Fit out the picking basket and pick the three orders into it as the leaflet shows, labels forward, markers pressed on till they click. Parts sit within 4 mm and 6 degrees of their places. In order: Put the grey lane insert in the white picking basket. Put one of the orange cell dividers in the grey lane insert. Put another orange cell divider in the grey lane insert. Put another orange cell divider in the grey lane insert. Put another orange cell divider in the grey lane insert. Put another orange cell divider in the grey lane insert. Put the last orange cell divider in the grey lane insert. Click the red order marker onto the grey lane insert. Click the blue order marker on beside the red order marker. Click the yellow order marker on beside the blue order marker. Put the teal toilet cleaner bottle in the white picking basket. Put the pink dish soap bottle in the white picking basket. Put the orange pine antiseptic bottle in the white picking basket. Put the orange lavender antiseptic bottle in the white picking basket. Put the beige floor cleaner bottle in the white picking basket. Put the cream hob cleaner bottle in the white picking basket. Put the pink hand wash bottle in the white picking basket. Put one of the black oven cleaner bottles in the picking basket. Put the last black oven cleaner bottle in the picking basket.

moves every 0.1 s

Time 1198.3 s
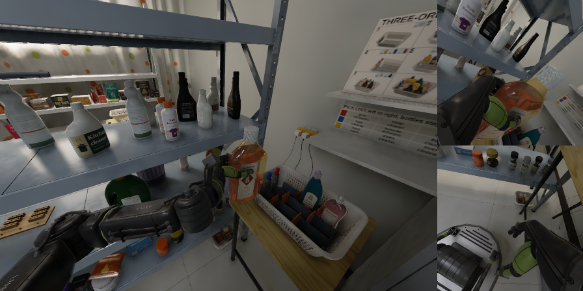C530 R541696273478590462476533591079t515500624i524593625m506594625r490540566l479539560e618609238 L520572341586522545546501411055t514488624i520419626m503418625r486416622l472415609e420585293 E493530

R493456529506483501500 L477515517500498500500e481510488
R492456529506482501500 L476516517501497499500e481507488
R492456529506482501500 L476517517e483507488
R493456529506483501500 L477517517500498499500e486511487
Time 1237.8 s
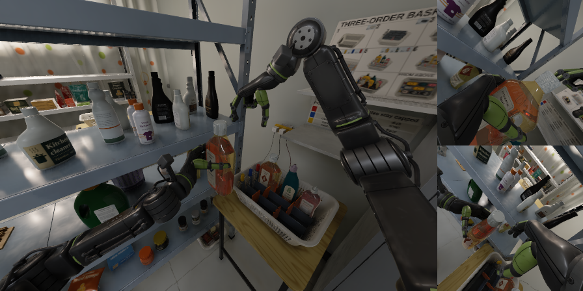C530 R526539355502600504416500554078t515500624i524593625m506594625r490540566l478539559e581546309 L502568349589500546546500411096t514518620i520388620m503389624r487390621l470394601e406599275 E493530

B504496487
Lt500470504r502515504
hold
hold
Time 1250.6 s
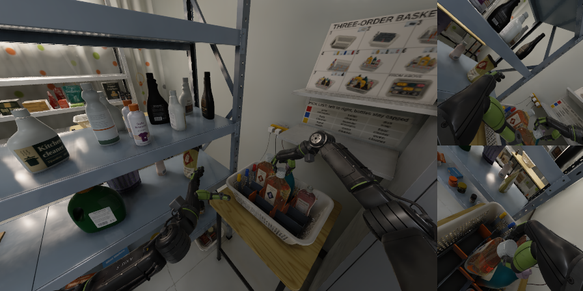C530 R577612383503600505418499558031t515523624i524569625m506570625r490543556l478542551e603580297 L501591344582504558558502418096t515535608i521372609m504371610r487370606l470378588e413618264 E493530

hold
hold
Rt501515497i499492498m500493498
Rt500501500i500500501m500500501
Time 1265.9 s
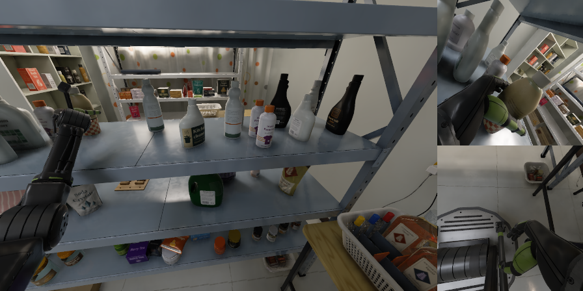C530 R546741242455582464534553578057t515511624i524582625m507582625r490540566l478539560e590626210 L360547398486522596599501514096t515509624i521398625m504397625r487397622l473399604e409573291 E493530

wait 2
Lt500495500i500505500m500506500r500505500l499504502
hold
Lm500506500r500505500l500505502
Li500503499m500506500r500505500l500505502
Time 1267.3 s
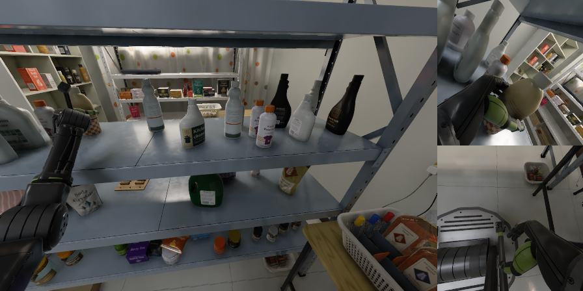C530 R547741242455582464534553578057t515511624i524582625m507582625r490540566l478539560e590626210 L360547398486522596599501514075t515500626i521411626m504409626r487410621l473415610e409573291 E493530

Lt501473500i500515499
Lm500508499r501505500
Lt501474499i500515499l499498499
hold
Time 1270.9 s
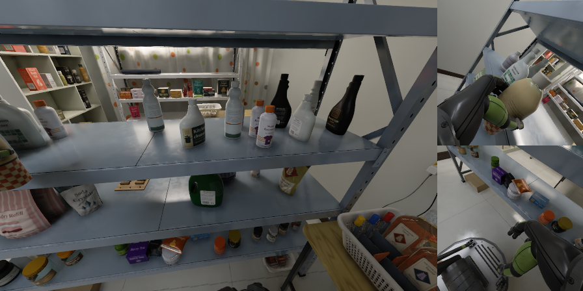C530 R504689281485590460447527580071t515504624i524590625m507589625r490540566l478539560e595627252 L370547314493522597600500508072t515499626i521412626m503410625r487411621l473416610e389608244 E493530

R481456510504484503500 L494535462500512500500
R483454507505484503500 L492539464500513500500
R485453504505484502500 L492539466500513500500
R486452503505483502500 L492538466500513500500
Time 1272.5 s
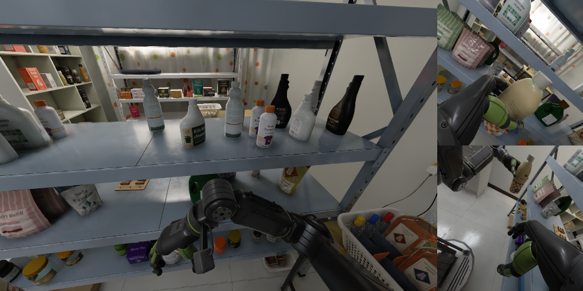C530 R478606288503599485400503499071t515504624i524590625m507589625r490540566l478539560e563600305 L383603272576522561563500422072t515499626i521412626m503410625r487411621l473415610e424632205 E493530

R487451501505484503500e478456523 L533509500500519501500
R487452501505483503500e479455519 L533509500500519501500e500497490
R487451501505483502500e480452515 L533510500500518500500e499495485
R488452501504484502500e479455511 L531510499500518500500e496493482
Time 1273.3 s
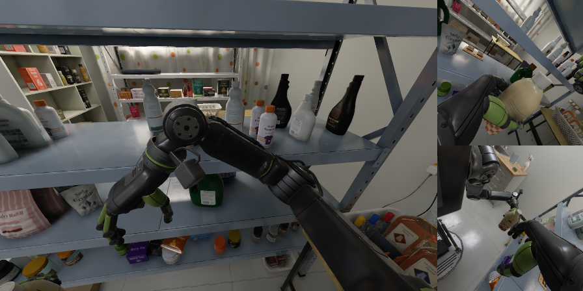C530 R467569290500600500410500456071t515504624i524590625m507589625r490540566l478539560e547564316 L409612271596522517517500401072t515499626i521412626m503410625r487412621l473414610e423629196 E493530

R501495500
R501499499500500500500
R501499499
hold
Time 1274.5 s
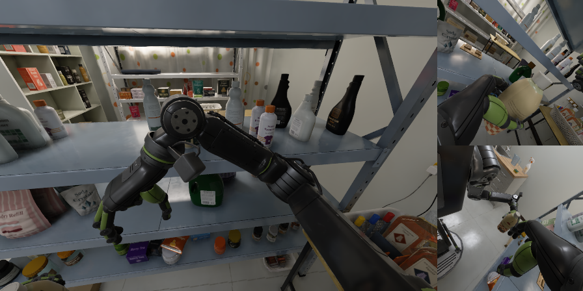C530 R467568290500600500411500455071t515504624i524590625m507589625r490540566l478539560e547563316 L410613271596522516517500401072t515499626i521413626m504410625r487412621l473414610e422628195 E493530

B497496488
B494491475
B490487462
B487484450
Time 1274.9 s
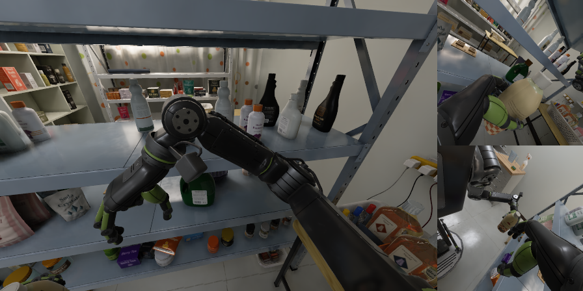C530 R467568290500600500411500455071t515504624i524590625m507589625r490540566l478539560e548563315 L411613271596522516517500401072t515499626i521413626m504410625r487412621l473414610e424628194 E493530

B484480441
B482478434
B481477429
B481476425
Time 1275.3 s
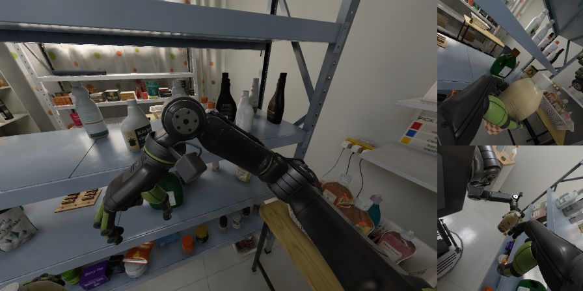C530 R467568290500600500411500455071t515504624i524590625m507589625r490540566l478539560e547563315 L410613271596522516517500401072t515499626i521413626m504410626r487412621l473414610e423628194 E493530

B481476426
B481477429
B482478433
B484481442
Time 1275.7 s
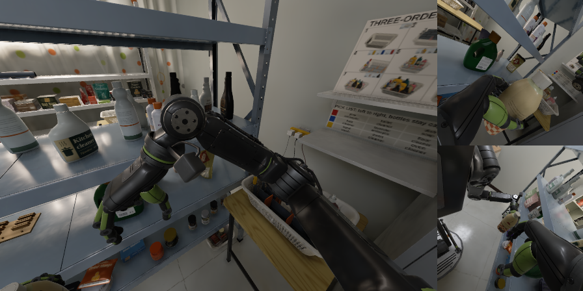C530 R467568290500600500411500455071t515504624i524590625m507589625r490540566l478539560e546563315 L410613271596522516516500401072t515499626i521413626m504410626r487412621l473414610e422628195 E493530

B487484451
B490487462
B494491474
B497496487
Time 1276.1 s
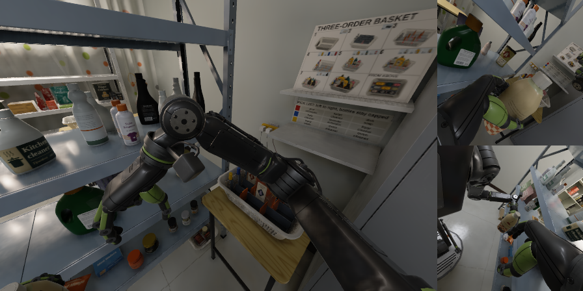C530 R466568290500600500411500455071t515504624i524590625m507589625r490540566l478539560e546563316 L409613271596522516516500401072t515499626i521413626m504410626r487412621l473414610e422628195 E493530

hold
hold
hold
hold
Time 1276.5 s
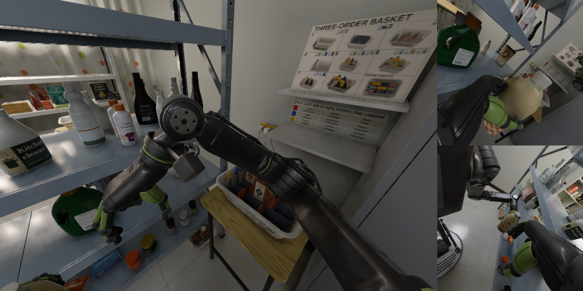C530 R467568290500600500411500455071t515504624i524590625m507589625r490540566l478539560e547563315 L410613271596522516517500401072t515499626i521413626m504410626r487412621l473414610e423628195 E493530

hold
R503498499500502500500 L513498504500504500500
R501498499500504500500 L524499509500509500500
R501498499500505501500 L533499514500513501500
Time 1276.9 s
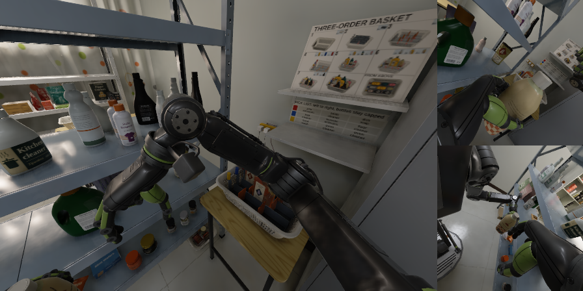C530 R467568290500600500409500458071t515504624i524590625m507589625r490540566l478539560e547563316 L415613273597522510510500400072t515499626i521413626m504410626r487412621l473414610e422629196 E493530

R502498499500506501500 L539499516500515501500
R503498500500505500500 L542498517501516501500
R503499499500504500500 L543499517501516501500
L543499517500516501500
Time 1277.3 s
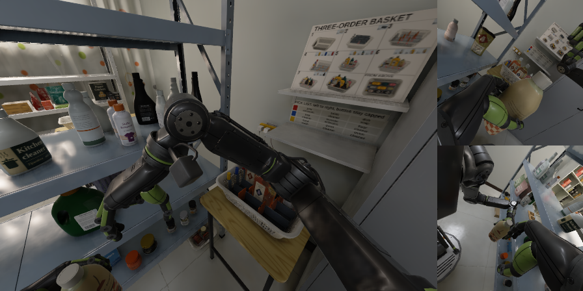C530 R467567290500600500406500465071t515504624i524590625m507589625r490540566l478539560e548562316 L433613279596523486486501401072t515499626i521413626m504410626r487412621l473414610e421631204 E493530

L543499517500516501500e499506529
L544499518500516500500
R501498499 L543499518500516500500t502475500
L542498517501515501500
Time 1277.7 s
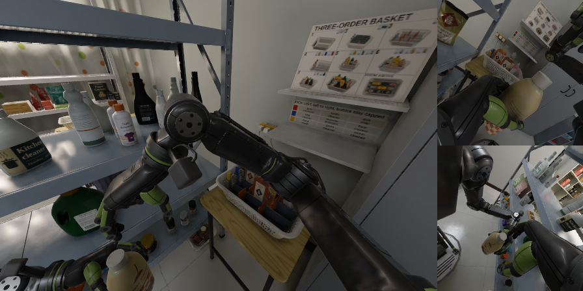C530 R467567290500600500406500465071t515504624i524590625m507589625r490540566l478539560e548562316 L451614286590523462461501408072t515499626i521413626m504410626r487412621l473414610e420633217 E493530

L540498515501514501500
L534499513500512501500e501500528
L525499509500509501500e494497519
L513498504e494497509
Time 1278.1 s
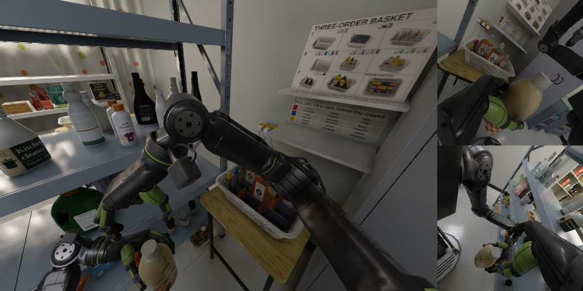C530 R467567290500600500406499465071t515504624i524590625m507589625r490540566l478539560e548562315 L465614291580525446444500417072t515499626i521413626m504410626r487412621l473414610e420633229 E493530

L504498501e498499502
hold
hold
R502511500t500506500i500495500m500495500
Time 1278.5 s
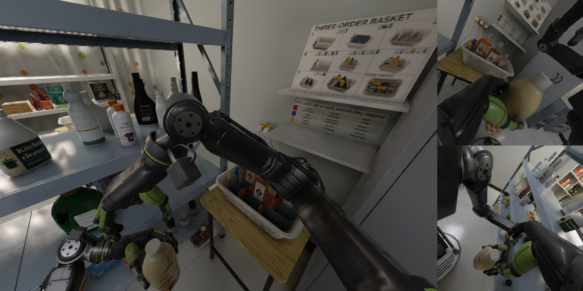C530 R467567290500600500406500465071t515504624i524590625m507589625r490540566l478539560e548562315 L466614292580525446444500417072t515499626i521413626m504410626r487412621l473414610e419633229 E493530

R503523500
R503529500501500500500t500506500i500495500m500495500
R503531500t500504500m500498500
R502530499t501512499i499494500m500494499r500500498l500500498
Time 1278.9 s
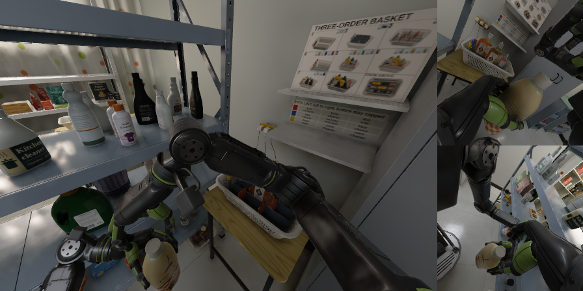C530 R467579290500600501406500465059t515510624i524584625m507584625r490540566l478539560e551570315 L466614292580525446444500417072t515499626i521413626m504410626r487412621l473414610e419633229 E493530

R502526499t500504500i500497500m500498500r501500500l501500500
R502522499t500498500i500499500m500500501r500500501
R501518499i500502500m500502501l500500501
R501510499
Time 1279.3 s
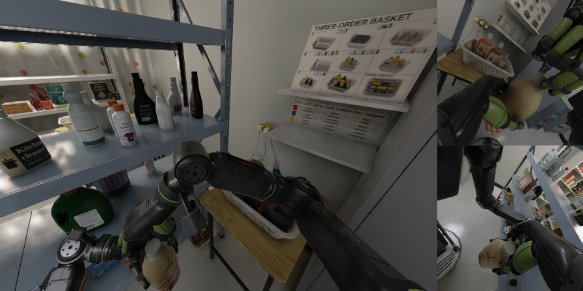C530 R468590290500600500406500465055t515513624i524582625m507582626r490540566l479539559e554577314 L466614292580525446444500417072t515499626i521413626m504410626r487412621l473414610e419633229 E493530

R501502499t500498500
hold
hold
hold
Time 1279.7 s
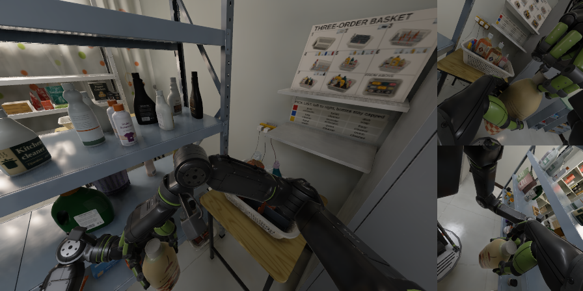C530 R467591290500600501406500465057t515511624i523583625m507583626r490540566l478539560e554578314 L466614292580525446444500417072t515499626i521413626m504410626r487412621l473414610e419633229 E493530

Rt500507500i500494500m500494500
Rt500512500i500488500m500487500
Rt500512500i500488500m500487500
Rt500511500i500488500m500487500
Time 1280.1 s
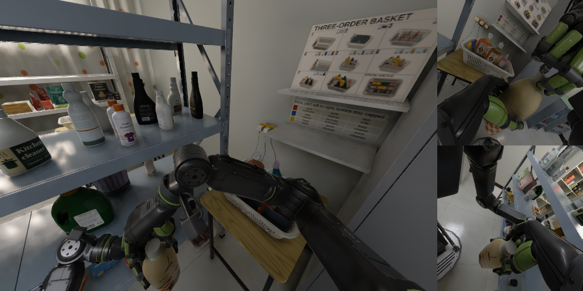C530 R467591290500600500406500465036t515521624i524573625m507572626r490540566l478539560e554578314 L466614292580525446444500417072t515499626i521413626m504410626r487412621l473414610e419633229 E493530

Rt500509500i500489500m500494499
Rt500508500i500495500m500500499
Rt500502499i500499499m500496498 Lt503474499i500515499m500508499
Rt501509497i499496498m499492498r500500498l501500498
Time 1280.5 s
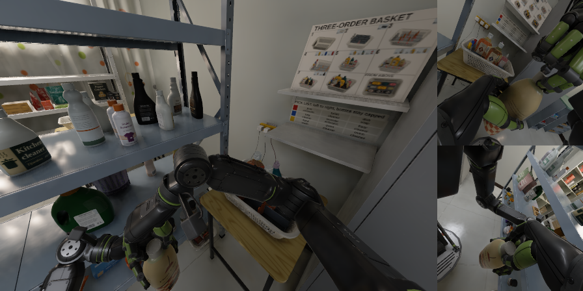C530 R467591290500600500406500465028t515526625i524567626m507569626r490540566l478539560e554578314 L466614292580525446444500417072t515499626i521413626m504410625r487412621l473414610e419633229 E493530

Rt501512496i499492498m499489497r500500497
Rm499491498l501501497
Rt501514496r500500497
Rr500500497l501500498
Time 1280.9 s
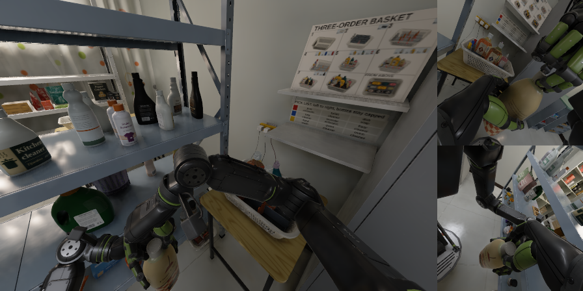C530 R467591290500600500406500465026t515526624i524566625m506567626r490540563l479540557e554578314 L466614292580525446444500417072t516499625i521413626m503411625r487412621l473414610e419633229 E493530

Ri499493498m500491497r500500497l500500498
Rt502514497r500500497l500500498
Rt502515497l500500498
Rt502516496i499492498r500501497l500501498 L501499499t501480500i500511500m500505500r501503500l499498499
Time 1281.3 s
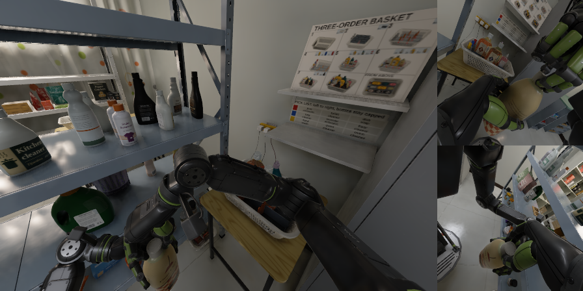C530 R467591290499600500406500465026t515526624i524566625m506566626r490540560l479540554e554578314 L466614292580525446444500417072t516499625i521413626m503411625r487412621l473414610e419633229 E493530

Rm500490497l500501498 Lt500493501i500504500m500502500r500501500l500499500
Rr500501498l500501498 Lt500501500i500499500m500499500r500499500
Rt501517495m500490496r500501498 Lt500503500i500497500m500497500r500497500l500496499
Rl500501499 Lt501504500i500495500m500495500r500495500l500495498
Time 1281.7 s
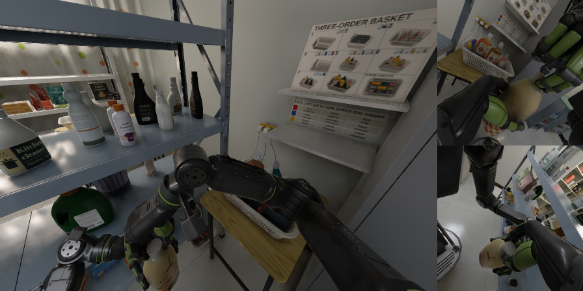C530 R467591290500600500406500465026t515526624i524565625m506566626r490541557l478541552e554578314 L466614292580525446444500417076t515501625i520411626m503409625r487411621l473413610e419633229 E493530

Lt500509499i500486500m500487500r500486500l500490496
Rt501518495i498491497r499502499 L501499499t500507499i500489500m501490500
Rt502519495 Lt499503499i500493499
L500499500r501498500l499493497
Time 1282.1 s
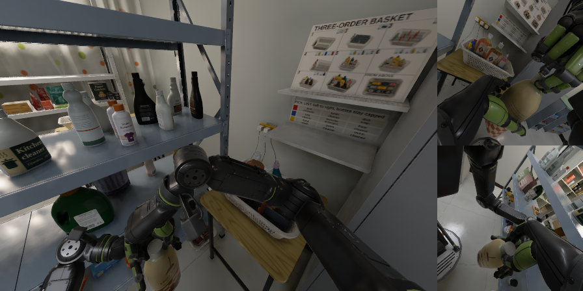C530 R468591290500600500406500465025t515526624i524565625m506566626r490543556l478542551e554578314 L466614292580525446444501417096t515509624i521398626m504398626r487397621l474406607e419633229 E493530

Rm500489496 L495497503l499493497
L490495507l498493497
R503497500500502500500 L485494510l499496498
R506497502500503500500 L482493512
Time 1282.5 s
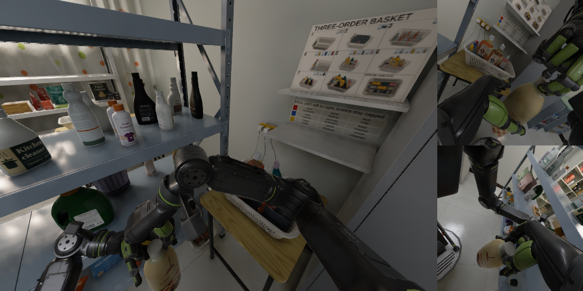C530 R468591290500600500406500466025t516525624i524565625m507566626r490543556l478542551e554578314 L461613295580525446444500417094t515508624i520401626m504398625r488397622l472399604e417631233 E493530

R510497505500505500500 L482493513
R513497507500507500500 L486493514500498500500
R516496508500509500500 L500495512501494500500
R520496511500511500500 L514498509502491500500
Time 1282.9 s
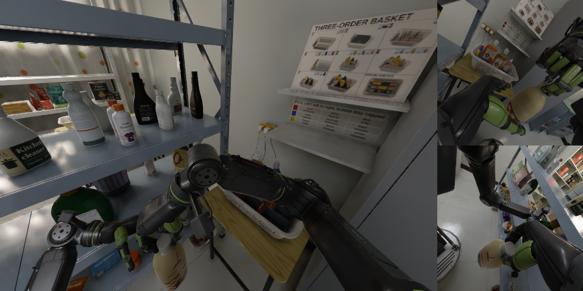C530 R473591293500600500403500476025t516525624i524565625m507566626r490543556l478542551e560578313 L456611301583525449447501415094t515508624i520401626m504398625r488397622l472398604e414629237 E493530

R524496513500514500500 L524500505501490500500
R528496516500516500500 L528501503501490500500
R529495518501516500500 L527502502502491500500
R530496519501517500500t500520494m499490496 L524502501501491500500
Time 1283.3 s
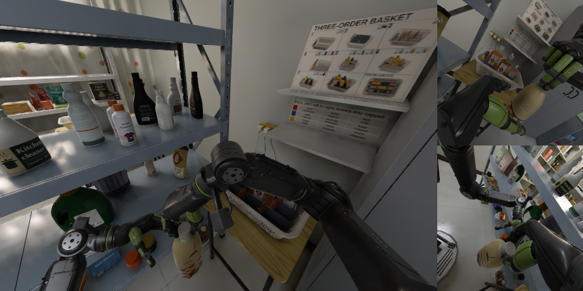C530 R484590301500600501400500499025t516525624i524565625m507566626r490543556l478542551e573578312 L466612304589526462460503408094t515508624i520401626m504398625r488397622l472398604e421633233 E493530

R531496519500518500500 L520502501501493500500
R532494519500518500500 L515501500501495500500
R533494520500518500500 L508500499
R534495521500518500500
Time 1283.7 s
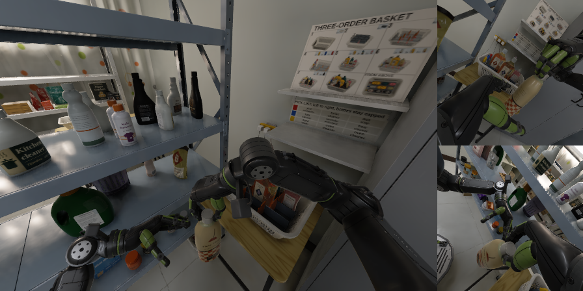C530 R497589310500600501404499526025t515526624i524565625m506566626r490543556l478542551e587577308 L473612305592526470468504405094t515508624i520401626m504398625r488397622l472398604e425635229 E493530

R535496521500517499500
R536496522500518499500
R536495522500518500500
R537495522500517500500
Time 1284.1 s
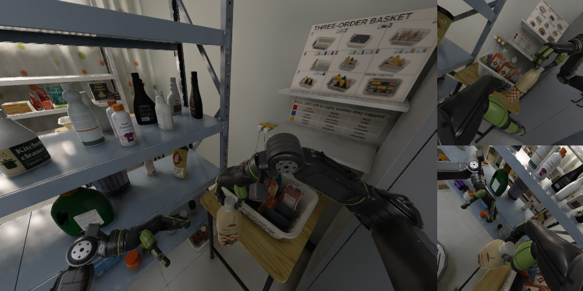C530 R513588320500600500414500552025t515526624i524565625m506566626r490543556l478542551e600576301 L473612305592526470468504405094t515508624i520401626m504398625r488397622l472398604e425635229 E493530

R538495523501517499500
R539496523501518499500
R539495524500518500500
R540495524500518500500
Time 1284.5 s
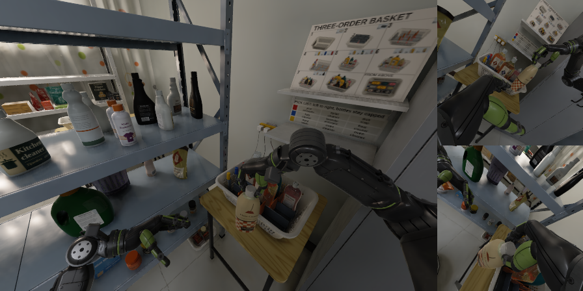C530 R530587331500600500432500573025t515526624i524565625m506566626r490543556l478542551e611574293 L473612305592526470468504405094t515508624i520401626m504398625r488397622l472398604e425635229 E493530

R540496524500518500500
R540496524500518499500
R540495524501518499500
R540495525501518500500
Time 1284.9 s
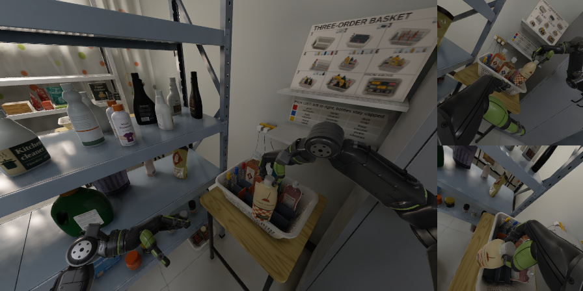C530 R548587342500600500454500589025t515526624i524565625m506566626r490543556l478542551e617572286 L473612305592526470468504405094t515508624i520401626m504398625r488397622l472398604e425635229 E493530

R540497524500517500500
R539499524500516499500e507495492
R536502523501515499500e505496494
R535504523501513499500e504499495
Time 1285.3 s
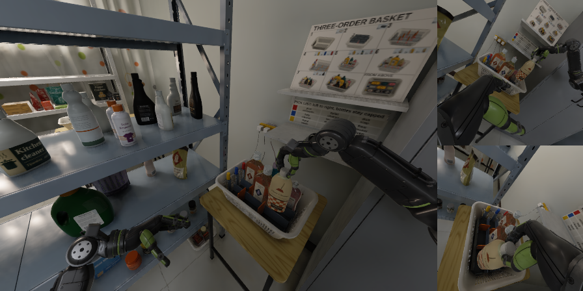C530 R565588354500600500478500597025t515526624i524565625m506566626r490543556l478542551e621571282 L473613305592526470468504405094t515508624i520401626m504398625r488397622l472398604e425635229 E493530

R532507521500511499500e502501497
R528509519500509500500
R523510516501507500500
R518510513501505499500
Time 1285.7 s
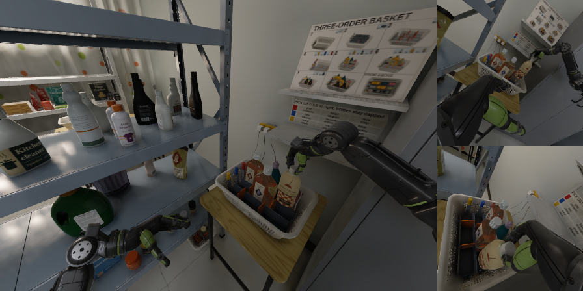C530 R578593363500600500492500600025t515526624i524565625m506566626r490543556l478542551e621572280 L473613305592526470468504405094t515508624i520401626m504398625r488397622l472398604e425635229 E493530

R513509509
R509507507t502520494
R506504504501501500500
R503502502
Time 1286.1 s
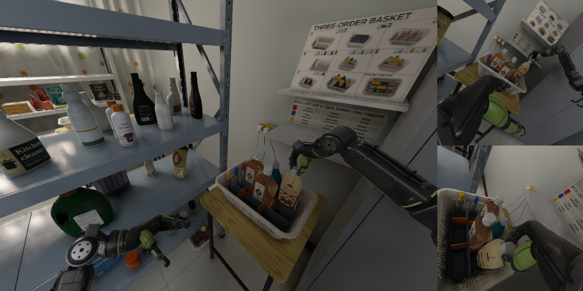C530 R583597367500600500494500600025t515526624i524565625m506566626r490543556l478542551e621573280 L473613305592526470468504405094t515508624i520401626m504398625r488397622l472398604e425635229 E493530

hold
R499497499
hold
hold
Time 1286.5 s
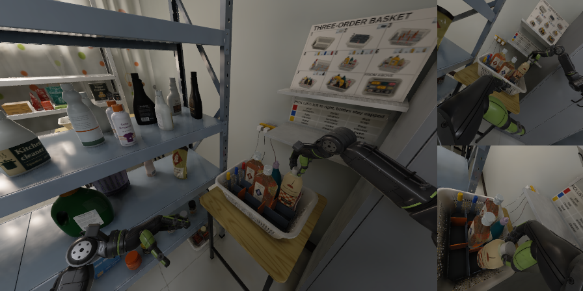C530 R584598368500600501494500600025t515526624i524565625m506566626r490543556l478542551e621573280 L473613305592526470468504405094t515508624i520401626m504398625r488397622l472398604e425635229 E493530

L499499499
hold
R498496498 L498499499
R497495498
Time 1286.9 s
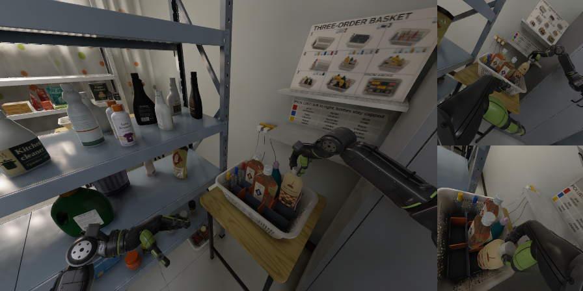C530 R584598367500600500494500600025t515526624i524565625m506566626r490543556l478542551e621573280 L472613305592526470468504405094t515508624i520401626m504398625r488397622l472398604e425635229 E493530

R497495498 L498499498
hold
hold
L499499499
